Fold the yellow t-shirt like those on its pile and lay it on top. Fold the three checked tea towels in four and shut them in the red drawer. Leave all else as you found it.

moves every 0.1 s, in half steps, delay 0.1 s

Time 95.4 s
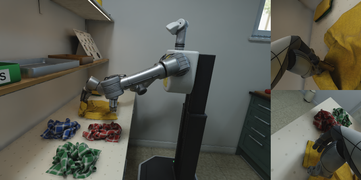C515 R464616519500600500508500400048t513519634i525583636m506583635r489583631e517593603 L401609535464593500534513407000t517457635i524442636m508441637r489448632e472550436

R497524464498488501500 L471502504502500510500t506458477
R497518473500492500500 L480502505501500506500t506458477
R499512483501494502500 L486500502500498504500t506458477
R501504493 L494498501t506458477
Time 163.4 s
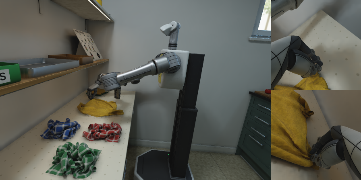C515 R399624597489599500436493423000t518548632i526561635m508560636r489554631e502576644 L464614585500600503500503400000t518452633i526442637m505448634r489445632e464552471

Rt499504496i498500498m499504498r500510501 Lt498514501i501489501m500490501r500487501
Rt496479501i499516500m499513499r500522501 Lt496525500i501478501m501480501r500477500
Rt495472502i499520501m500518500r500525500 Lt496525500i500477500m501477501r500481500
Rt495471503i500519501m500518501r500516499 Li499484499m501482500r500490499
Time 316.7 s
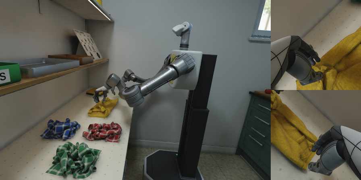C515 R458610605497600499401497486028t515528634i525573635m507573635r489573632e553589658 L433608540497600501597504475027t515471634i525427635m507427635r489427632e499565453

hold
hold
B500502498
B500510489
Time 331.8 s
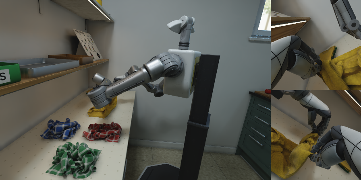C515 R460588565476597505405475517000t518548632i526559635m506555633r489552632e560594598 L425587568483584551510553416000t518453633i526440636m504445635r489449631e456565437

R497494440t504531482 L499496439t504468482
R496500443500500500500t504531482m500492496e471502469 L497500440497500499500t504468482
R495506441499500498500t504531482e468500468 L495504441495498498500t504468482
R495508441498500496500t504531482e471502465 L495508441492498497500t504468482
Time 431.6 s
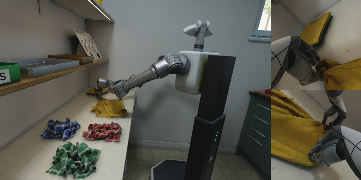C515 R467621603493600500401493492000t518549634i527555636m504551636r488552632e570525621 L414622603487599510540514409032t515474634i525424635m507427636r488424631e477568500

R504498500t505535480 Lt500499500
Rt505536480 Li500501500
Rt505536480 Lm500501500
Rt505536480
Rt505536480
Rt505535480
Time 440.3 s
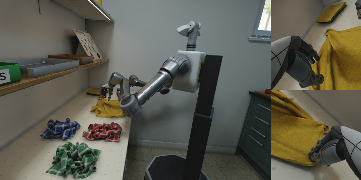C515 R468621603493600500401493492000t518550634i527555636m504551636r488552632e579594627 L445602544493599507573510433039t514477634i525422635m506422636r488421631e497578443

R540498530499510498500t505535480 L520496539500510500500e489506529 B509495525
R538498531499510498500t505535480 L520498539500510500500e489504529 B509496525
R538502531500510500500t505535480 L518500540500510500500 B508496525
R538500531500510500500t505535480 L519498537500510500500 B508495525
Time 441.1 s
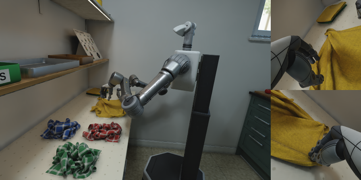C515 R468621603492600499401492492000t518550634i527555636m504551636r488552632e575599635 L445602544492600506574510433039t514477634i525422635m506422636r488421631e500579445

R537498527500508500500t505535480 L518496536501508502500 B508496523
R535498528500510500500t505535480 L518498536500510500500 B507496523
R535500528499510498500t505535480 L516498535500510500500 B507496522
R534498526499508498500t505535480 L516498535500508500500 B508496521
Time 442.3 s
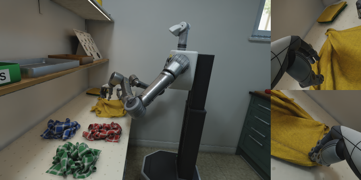C515 R467621603493600499401493491000t518550634i527555636m504551636r488552632e569603645 L445602544492599506574510433039t514477634i525422635m506422636r488421631e504582448

R523500516502506499500t505535480 L512498521500506500500 B505497514
R520498515500506500500t505535480 L511498519500506500500 B504498512
R518500516t505535480 L508498518 B504498511
R517498512500504500500t505535480 L509498516501504502500 B504498511
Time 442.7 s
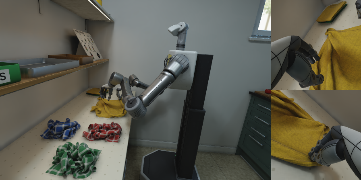C515 R467621602493600500401493492000t518550634i527555636m504551636r488552632e567603646 L445602544493600506574510433039t514477634i525422635m506422636r488421631e504582448

R516498510500504500500t505535480 L508498514501504502500 B503498510
R513500509500504500500t505535480 L508498512500504500500 B502498508
R512498508t505535480 L507498510 B502499507
R510498507500502500500t505535480 L506498508500502500500 B502499506
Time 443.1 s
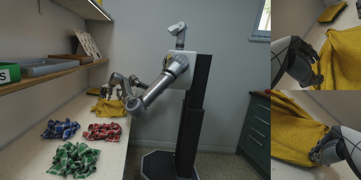C515 R467621602493600499401493492000t518550634i527555636m504551636r488552632e567603647 L445602544492599507574510433039t514477634i525422635m506422636r488421631e505583449

R509498505t505535480 L505498506 B502499504
R506498504t505535480 B501499503
R505498502t505535480 L502498504500502500500
R504498500t505535480 B500500501
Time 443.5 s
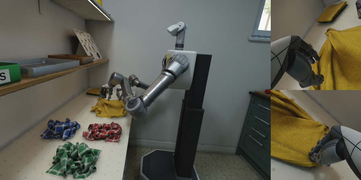C515 R467621602493600499401493491000t518550634i527555636m504551636r488552632e566603648 L445602544492599506574510434039t514477634i525422635m506422636r488421631e505583449

Rt505535480
Rt505535480
Rt505535480 L502498499
R502498499500502500500t505535480
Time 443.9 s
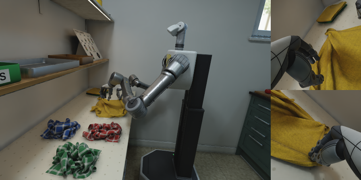C515 R467621602493600499401493491000t518550634i527555636m504551636r488552632e566603648 L445602543492599506574510433039t514477634i525422635m506422636r488421631e505583449

Rt505535480
Rt505535480
Rt505535480
Rt505535480
Rt505535480
Rt505535480 L504498498
Rt505535480 L513502494500494500500
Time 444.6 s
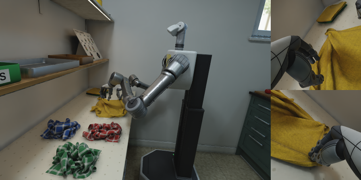C515 R467621602493600499401493492000t518550634i527555636m504551636r488552632e566603648 L445602544492599506574510433039t514477634i525422635m506422636r488421631e505583449

Rt505535480 L524504491500488500500
Rt505535480 L540508486499484498500
Rt505535480 L553512480499478498500
Rt505535480 L559516475499474498500
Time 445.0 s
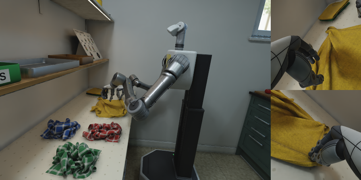C515 R467621602493600499401493492000t518550634i527555636m504551636r488552632e566603648 L449603542492600506579510439039t514477634i525422635m506422636r488421631e509586448

Rt505535480 L564518475499472498500
Rt505535480 L564518475499470498500
Rt505535480 L564518475497470497500
Rt505535480 L560516477497474497500
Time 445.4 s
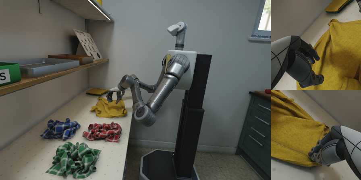C515 R467621602493600499401493492000t518550634i527555636m504551636r488552632e566603648 L462607536492600505590509457039t514477634i525422635m506422636r488421631e520594449

Rt505535480 L552514479497478499500
Rt505535480 L541512484499482498500
Rt505535480 L528508489499486498500
Rt505535480 L515504495
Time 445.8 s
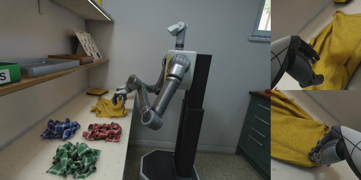C515 R467621602493600499401493492000t518550634i527555636m504551636r488552632e566603648 L473610532493600503596508473039t514477634i525422635m506422636r488421631e530601450

Rt505535480
Rt505535480
Rt505535480
Rt505535480
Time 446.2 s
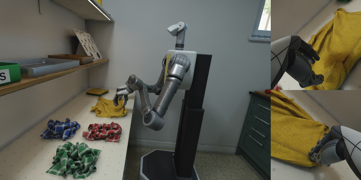C515 R467621602493600499401493492000t518550634i527555636m504551636r488552632e566603648 L475611531493600502597507476039t514477634i525422635m506422636r488421631e532601451

Rt505535480
Rt505535480
Rt505535480 L503500497
Rt505535480
Rt505535480 L501500497
Rt505535480
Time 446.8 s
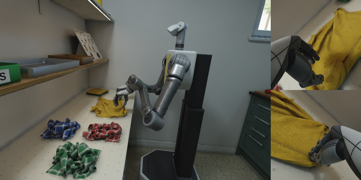C515 R467621602493600499401493492000t518550634i527555636m504551636r488552632e566603648 L475611531493600502597507475039t514477634i525422635m506422636r488421631e532601450

Rt505535480
Rt505535480 L502502499t500499500m500501500
Rt505535480 L503508501499498498500e496498500
Rt505535480 L503514501
Rt505535480 L501520502499496498500
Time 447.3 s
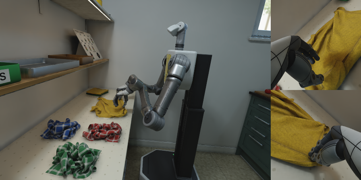C515 R467621602493600499401493492000t518550634i527555636m504551636r488552632e566603648 L475612531494600502597506476038t514477634i525422635m506422636r488421631e532601450

Rt505535480 L503528501498494496500
Rt505535480 L503532501498494496500
Rt505535480 L501530502501496497500
Rt505535480 L501528502501496497500
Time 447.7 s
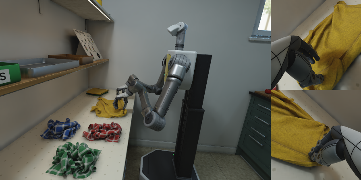C515 R467621602493600499401493492000t518550634i527555636m504551636r488552632e566603648 L475617531496600500598504479038t514476634i525422635m506423636r488421631e534603451

Rt505535480 L503522501499496498500
Rt505535480 L503516501499498498500
Rt505535480 L503508501499498498500
Rt505535480 L502502499
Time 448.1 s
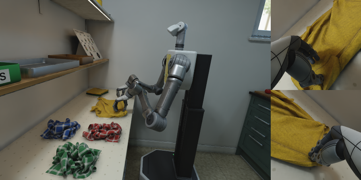C515 R467621602493600499401493492000t518550634i527555636m504551636r488552632e566603648 L475623532498600500598502482038t514476634i525422635m506423636r488421631e536604452

Rt505535480
Rt505535480
Rt505535480
Rt505535480 Lt500498500i500503500m500504500r500503500
Rt505535480 Lt501496500i500505500m500505500r500505500
Rt505535480 Li500505500m500505500r500505500
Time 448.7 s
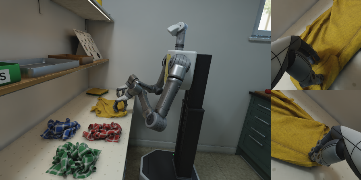C515 R467621602493600499401493492000t518550634i527555636m504551636r488552632e566603648 L475623532499600500598501482035t514475634i525423635m506425636r488423631e536604452

Rt505535480 Lt501497501i500505500m500505500r500505500
Rt505535480 Lt500497501i500505500m500505500r500505500
Rt505535480 Lt501496500i500505500m500505500r500505500
Rt505535480 Lt501494500i500505500m501506500r500505500
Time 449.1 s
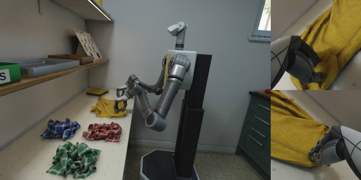C515 R467621602493600499401493492000t518550634i527555636m504551636r488552632e566603648 L475623532499600500598501482024t515471635i525430636m506431636r488430631e536604452

Rt505535480 Lt501494500i500505500m501506500r500505500
Rt505535480 Lt501495500i500505500m500506500r500505500
Rt505535480 Lt501495500i500506500m500506500r500505500
Rt505535480 Lt501495500i500506500m500506500r500505500
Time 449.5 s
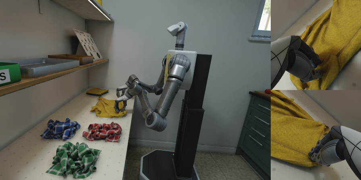C515 R467621602493600499401493492000t518550634i527555636m504551636r488552632e566603648 L475623532499600500598501482011t516465635i525436636m507439636r488436631e536604452

Rt505535480 Lt501495500i500506500m500506500r500505500
Rt505535480 Lt501495500i500506500m500506500r500506500
Rt505535480 Lt501495500i500506500m500506500r500506500
Rt505535480 Lt501494499i500507498m500505499r500506500
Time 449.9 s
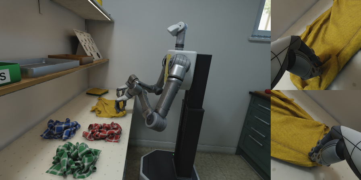C515 R467621602493600499401493492000t518550634i527555636m504551636r488552632e566603648 L475623532499600500598501482000t517460635i525442636m507445636r488443632e536604452

Rt505535480 Lt501492499r500505500
Rt505535480 Lt502483495i498509497m499507497
Rt505535480 Lt504467487i496514494m498511494
Rt505535480 Lt506455476i493521489m498515491
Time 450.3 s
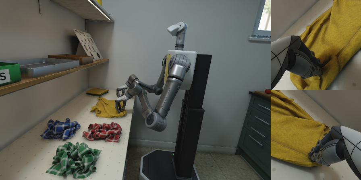C515 R467621602493600499401493492000t518550634i527555636m504551636r488552632e566603648 L475623532499600500598501482000t517461636i525448635m507446637r488448632e536604452

Rt505535480 Lt506456477
Rt505535480 L502500499t506457477
Rt505535480 Lt506458477
Rt505535480 Lt506458478
Rt505535480 L502500499t506458478
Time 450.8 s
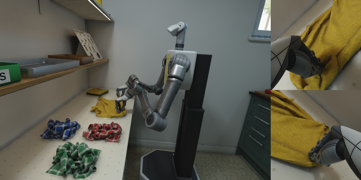C515 R467621602493600499401493492000t518550634i527555636m504551636r488552632e566603648 L475624532499600500598501482000t517458635i526447635m507448636r488449632e536604452

Rt505535480 Lt506458478
Rt505535480 L502502499t506458478
Rt505535480 Lt506458478
Rt505535480 Lt506458478
Rt505535480 Lt506458478
Rt505535480 Lt506458478
Rt505535480 Lt506458478
Rt505535480 Lt506458478
Rt505535480 Lt506458478
Rt505535480 Lt506458478
Rt505535480 Lt506458478
Rt505535480 Lt506458478
Rt505535480 Lt506458478
Rt505535480 Lt506458478
Rt505535480 Lt506458478
Rt505535480 Lt506458478
Rt505535480 Lt506458478
Rt505535480 L500496500t506458478
R500496500t505535480 L500488500501500502500t506458478
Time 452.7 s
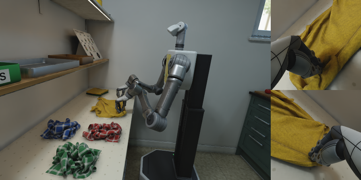C515 R467621602493600499401493492000t518550634i527555636m504551636r488552632e566603648 L475624532499600500598501482000t517458635i526447635m507448636r488449632e536604452

R499494498t505535480 L497480499502500504500t506458478
R497492499501500497500t505535480 L495474498502500504500t506458478
R495492498t505535480 L491472500502500504500t506458478e481492498
R493492499t505535480 L487476500502500504500t506458478
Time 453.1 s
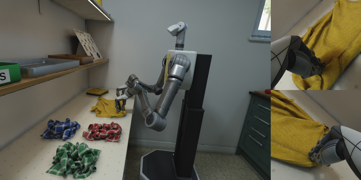C515 R467620602494600499401494492000t518550634i527555636m504551636r488552632e565603648 L474620532497600501598503482000t517458635i526447635m507448636r488449632e535604453

R491494500t505535480 L481482498t506458478
R488494499t505535480 L477484497t506458478
R487494500t505535480 L473486499t506458478
R487496500t505535480 L473490499t506458478
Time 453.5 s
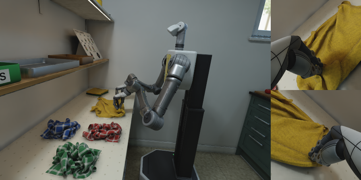C515 R464619602494600500400494492000t518550634i527555636m504551636r488552632e562603647 L470616532495600501598505482000t517458635i526447635m507448636r488449632e531602453

R489498501t505535480 L475492498t506458478
R493498499t505535480 L482496499t506458478
R497498499500500500500t505535480 L489498501499500503500t506458478
Rt505535480 Lt506458478
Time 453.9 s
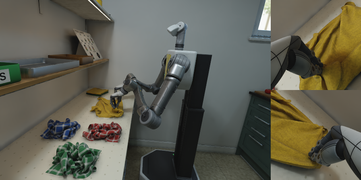C515 R462619602494600500400494492000t518550634i527555636m504551636r488552632e560602647 L464615532496600501598504482000t517458635i526447635m507448636r488449632e527600454

Rt505535480 Lt506458478
Rt505535480 L502498499t506458478
Rt505535480 Lt506458478
Rt505535480 Lt506458478
Rt505535480 Lt506458478
R500498496t505535480 Lt506458478
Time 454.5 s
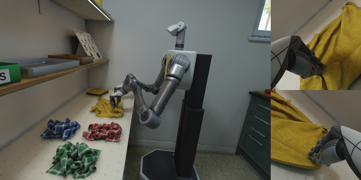C515 R462619602494600500400494492000t518550634i527555636m504551636r488552632e559602647 L464615532494600501598506482000t517458635i526447635m507448636r488449632e527600454

Rt505535480 Lt506458478
Rt505535480 Lt506458478
Rt505535480 Lt506458478
Rt505535480 Lt506458478
Rt505535480 Lt506458478
R500498500t505535480 L499498498t506458478
R496498500t505535480 L493498499t506458478
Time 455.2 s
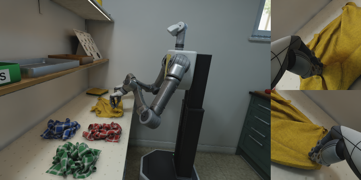C515 R461619602494600500400494492000t518550634i527555636m504551636r488552632e559602647 L464615532494600501598506482000t517458635i526447635m507448636r488449632e527600454

R491500500t505535480 L485500500t506458478
R489500501t505535480 L480502500502500499500t506458478
R487500501499500498500t505535480 L476502500t506458478
R487500500t505535480 L475504498t506458478
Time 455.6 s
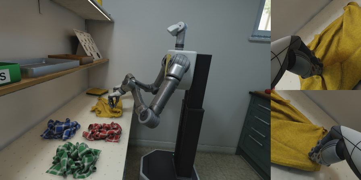C515 R459619602495600500400495492000t518550634i527555636m504551636r488552632e558602647 L460615532495600501598505482000t517458635i526447635m507448636r488449632e526600454

R487502500t505535480 L476506500t506458478
R488506499t505535480 L478508499500500500500t506458478
R488506499502500499500t505535480 L478512499499500498500t506458478e484490499
R491506500t505535480 L482514499t506458478
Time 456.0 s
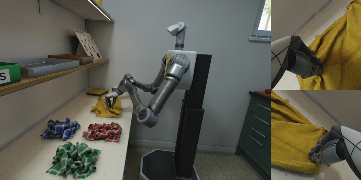C515 R456620602496600499400496492000t518550634i527555636m504551636r488552632e555602646 L454617532496600501598504482000t517458635i526447635m507448636r488449632e523599455

R494506501499500498500t505535480 L487514500t506458478
R497504499t505535480 L491510500t506458478
R498502501t505535480 L496504500500500500500t506458478
R500500500t505535480 Lt506458478
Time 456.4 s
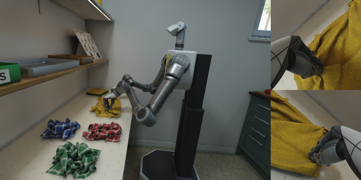C515 R454622602497600499400497492000t518550634i527555636m504551636r488552632e553601645 L451620532496600501598504482000t517458635i526448635m507448636r488449632e522598455

Rt505535480 Lt506458478
Rt505535480 Lt506458478
Rt505535480 Lt506458478
Rt505535480 Lt506458478
R502496499t505535480 L504496498t506458478
R507492501t505535480 L510488498t506458478
R513486500t505535480 L519480498t506458478
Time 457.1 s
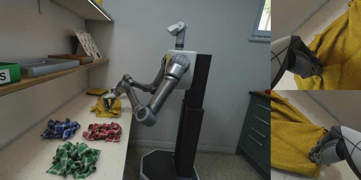C515 R454621602497600499400497492000t518550634i527555636m504551636r488552632e553601645 L451620532497600501598504482000t517458635i526448635m507448636r488449632e522598455

R522480501t505535480 L530470499t506458478
R527476501t505535480 L539466500t506458478
R528478503502498499500t505535480 L544470500t506458478
R529484502t505535480 L548476498t506458478
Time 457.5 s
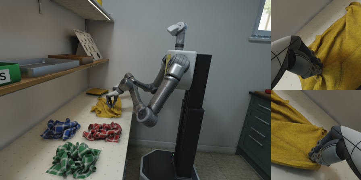C515 R459617602497600499400496492000t518550634i527555636m504551636r488552632e555601647 L458614532496600501598504482000t517458635i526448635m507448636r488449632e523598454

R529490502t505535480 L552484498498500496500t506458478
R529494502t505535480 L555490499499500494500t506458478
R529496502t505535480 L557494500t506458478e517508499
R529498502t505535480 L559496499500500496500t506458478e517508499
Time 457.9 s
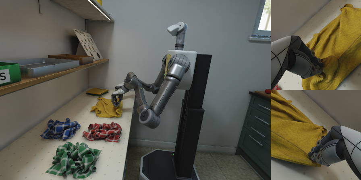C515 R465616603497600500400497491000t518550634i527555636m504551636r488552632e559601648 L469611532498600501598502483000t517458635i526448635m507447636r488449632e526600455

R529498502500500500500t505535480 L561496499499502494500t506458478
R529498502t505535480 L559498499t506458478
R532500503t505535480 L557502500499500494500t506458478
R534504502t505535480 L555506499t506458478
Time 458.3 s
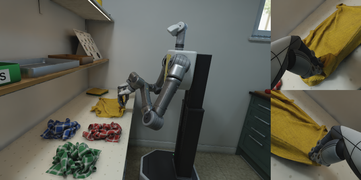C515 R471616604497600500400497491000t518550634i527555636m504551636r488552632e565602650 L482610532501600501598499482000t517458635i526448635m507447636r488449632e532603454

R534508502t505535480 L553514500499500494500t506458478
R534512502t505535480 L552522498499500494500t506458478
R532516503t505535480 L546524499t506458478e531508490
R528514503t505535480 L539524498500500496500t506458478e525504488
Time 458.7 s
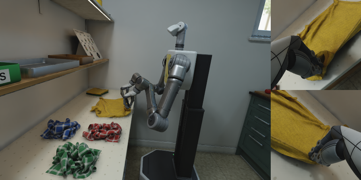C515 R478618604497600500400497491000t518550634i527555636m504551636r488552632e572603650 L493614532505600501598495482000t517458635i526448635m507447636r488449632e539606455

R521512502t505535480 L530520497t506458478
R515508500t505535480 L522514499498500496500t506458478
R509504500t505535480 L511506499499500498500t506458478
Rt505535480 Lt506458478
